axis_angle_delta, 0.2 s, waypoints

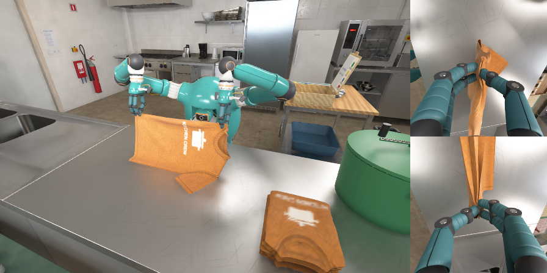R 500 -209 218, 19 0 -98, 98 0 19, 0, tips 0 -6 143, 12 7 145, -12 8 145. L 499 215 219, 19 0 -98, 98 1 19, 1, tips 0 9 143, 12 -9 145, -12 -9 145. Base. Camera 1237 402 576, -83 -30 -48, -34 94 -1

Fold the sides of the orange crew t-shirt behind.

right position: -0.6 0.0 2.8; rotation: 0.01 -1.00 0.01 2.0; gripper: 0.0; thumb: 0.0 1.6 -0.9; index: 0.0 -1.3 -0.6; middle: 0.0 -1.5 -0.7
left position: -0.6 0.0 2.7; rotation: -0.01 -1.00 0.00 1.7; gripper: 0.0; thumb: 0.0 -1.7 -0.9; index: 0.0 1.4 -0.6; middle: 0.0 1.4 -0.7
base: 0.0 0.0 0.0
